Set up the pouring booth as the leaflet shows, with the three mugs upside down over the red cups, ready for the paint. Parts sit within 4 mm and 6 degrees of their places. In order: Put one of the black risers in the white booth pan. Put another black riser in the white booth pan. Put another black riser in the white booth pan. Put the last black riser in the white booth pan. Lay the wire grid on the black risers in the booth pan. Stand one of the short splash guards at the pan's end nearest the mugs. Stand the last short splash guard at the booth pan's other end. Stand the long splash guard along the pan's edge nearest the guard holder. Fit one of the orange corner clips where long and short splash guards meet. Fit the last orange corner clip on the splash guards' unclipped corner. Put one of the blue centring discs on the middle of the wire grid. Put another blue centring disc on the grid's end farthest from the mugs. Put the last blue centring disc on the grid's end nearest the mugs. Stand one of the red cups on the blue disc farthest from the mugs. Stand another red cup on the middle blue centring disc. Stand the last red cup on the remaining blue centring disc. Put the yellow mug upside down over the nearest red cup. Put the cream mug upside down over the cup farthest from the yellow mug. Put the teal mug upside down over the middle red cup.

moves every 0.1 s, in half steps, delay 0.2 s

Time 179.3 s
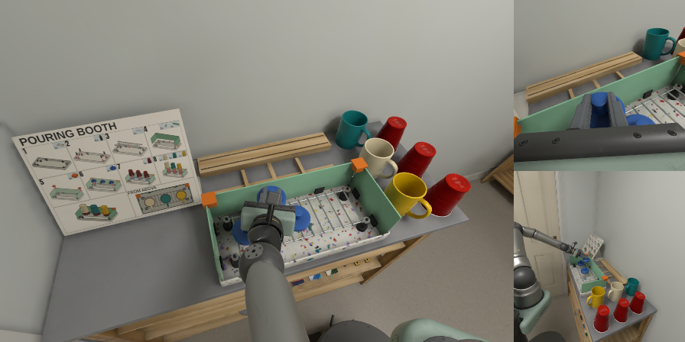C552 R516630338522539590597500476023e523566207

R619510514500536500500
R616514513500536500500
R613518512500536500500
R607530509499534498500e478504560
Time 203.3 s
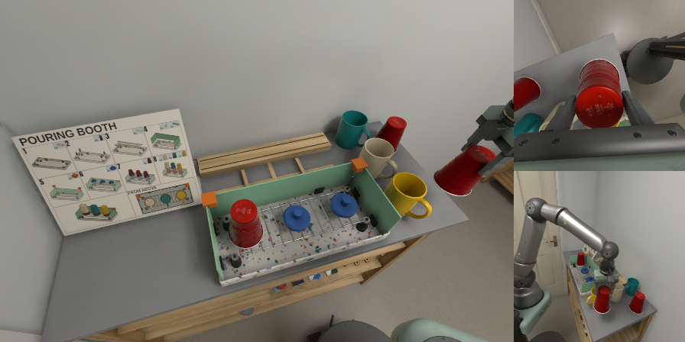C552 R627616350500600500502500400067e591528272

R398494483
R397496481
R395496482
R395496482
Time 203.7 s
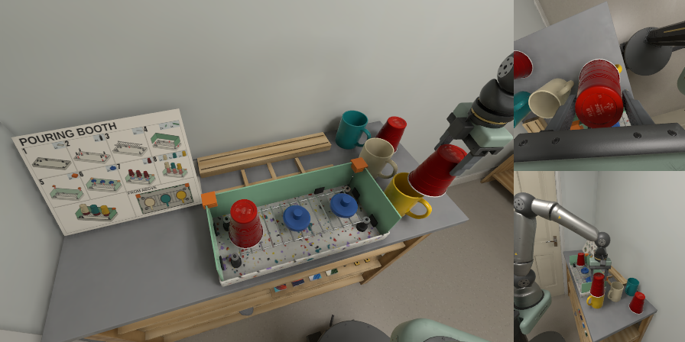C552 R605613346501600500502500400067e590525262

R395498482
R397496481
R397496481
R397496481
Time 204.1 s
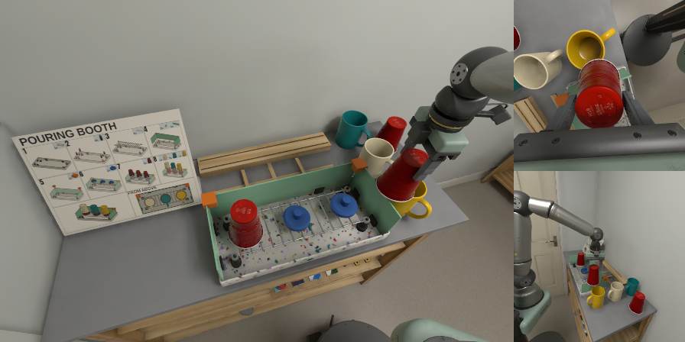C552 R582612342501600500502500400067e589524257

R395496482
R395498482
R395498482
R397498481
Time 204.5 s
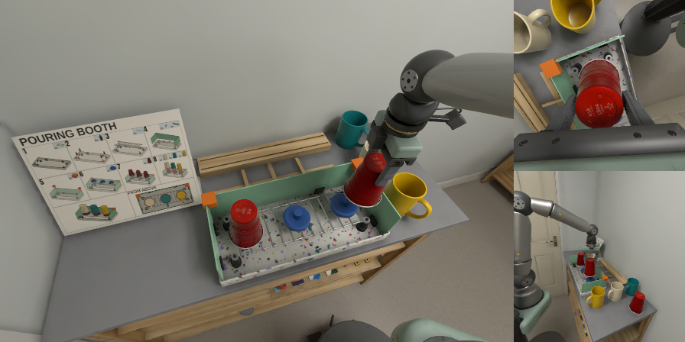C552 R559612338501600500502500400067e586524257

R397502481
R398510483
R406524485
R422536487
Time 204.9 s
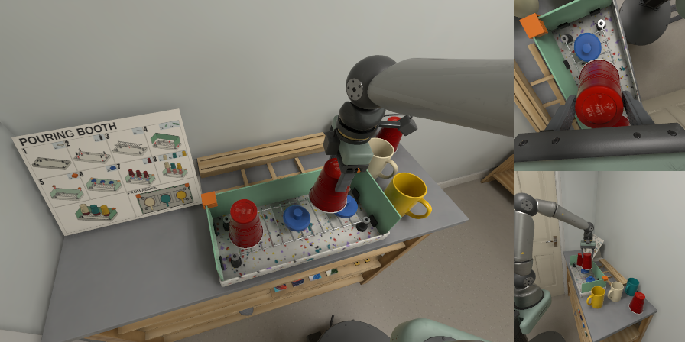C552 R536612334501600500502500400067e579526259

R450540491
R476540496
R492524498
R497508499
